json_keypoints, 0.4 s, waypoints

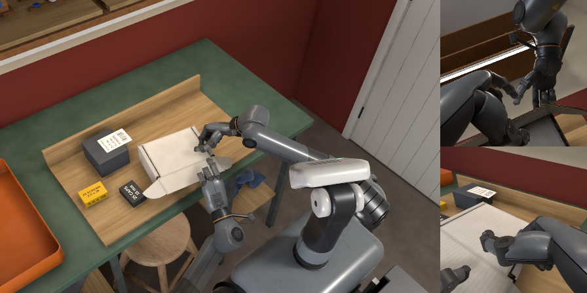R 589 -186 99, -2 44 -90, 100 4 0, 0, tips 77 44 99, 24 57 123, 6 44 75, -13 40 67. L 512 -133 104, 91 -32 -27, -29 -4 -96, 38, tips 17 -9 123, 27 -84 125, 6 -44 75, -13 -40 66. Base. Camera -96 396 1167, 48 -45 -76, -63 -77 6
{"right": {"points": [591.3, -239.4, 206.5, 579.0, -186.5, 99.0, 599.0, -185.7, 99.0], "thumb": [76.7, 43.5, 99.3], "index": [24.5, 57.4, 123.0], "middle": [5.6, 43.6, 74.8], "ring": [-13.1, 40.2, 67.0]}, "left": {"points": [402.5, -94.2, 136.2, 503.0, -133.8, 76.5, 520.0, -131.7, 131.8], "thumb": [17.2, -9.3, 123.1], "index": [26.9, -83.8, 124.6], "middle": [5.6, -43.7, 74.9], "ring": [-13.1, -40.0, 66.3]}, "base": [0.0, 0.0, 0.000]}

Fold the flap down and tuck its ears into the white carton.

{"right": {"points": [590.4, -240.0, 203.1, 578.0, -187.2, 95.6, 598.6, -186.6, 95.4], "thumb": [76.8, 44.2, 99.4], "index": [24.8, 57.7, 123.0], "middle": [5.6, 43.6, 74.2], "ring": [-13.2, 40.1, 66.1]}, "left": {"points": [383.4, -90.3, 134.9, 485.9, -129.6, 82.1, 498.5, -128.1, 122.0], "thumb": [17.2, -21.4, 123.1], "index": [25.9, -71.4, 124.6], "middle": [5.6, -43.5, 74.8], "ring": [-13.3, -40.0, 66.3]}, "base": [-0.1, 0.0, -0.001]}
